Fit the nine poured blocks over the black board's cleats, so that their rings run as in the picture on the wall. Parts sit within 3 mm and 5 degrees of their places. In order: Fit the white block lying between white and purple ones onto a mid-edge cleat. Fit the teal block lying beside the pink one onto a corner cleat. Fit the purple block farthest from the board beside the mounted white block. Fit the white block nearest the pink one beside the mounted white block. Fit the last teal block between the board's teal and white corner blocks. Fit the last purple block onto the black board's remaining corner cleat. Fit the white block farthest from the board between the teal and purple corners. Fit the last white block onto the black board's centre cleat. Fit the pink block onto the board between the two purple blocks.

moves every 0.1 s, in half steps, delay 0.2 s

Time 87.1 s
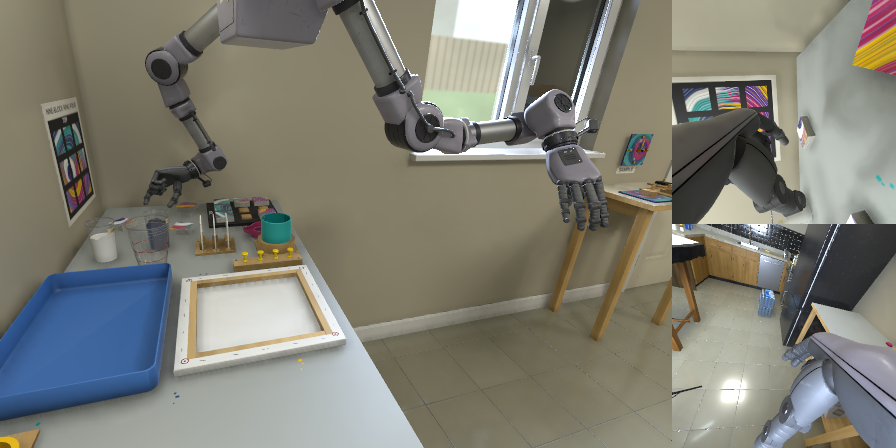C523 R630558422530595502493505400096t515488623i526605624m505606625r484606622l460602603e538521429 L354601516486559420599511490044t515494624i524413626m505457574r489460566l473462560e377499520

L418514473499516502500
L441516481499512502500
L458516486500510500500
L479512494
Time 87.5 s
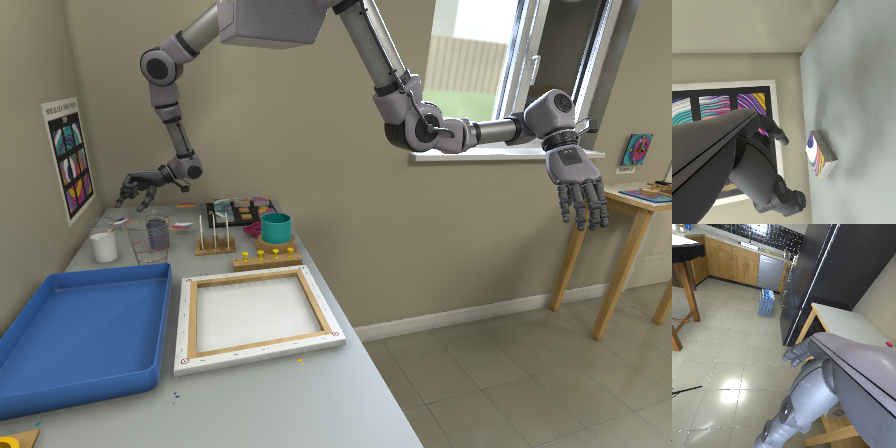C523 R630558422530595502493505400096t515488623i526605624m505606625r484606622l460602603e538521429 L336604510476557421597510478044t515494624i524413626m505457574r489460566l473462560e378501514

hold
hold
hold
L501516498501500503500
L501534496
